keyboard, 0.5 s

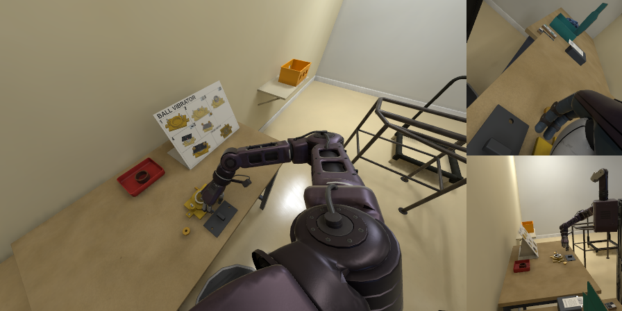R -67 553 239, -1 100 1, -71 0 -71, 27, tips 13 20 104, 20 59 105, 5 60 105, -8 34 56, -18 33 50. Base. Head -34 49. Camera 639, 0 75 66, 100 0 0

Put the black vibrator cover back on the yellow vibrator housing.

> d13 f22 s12 q6
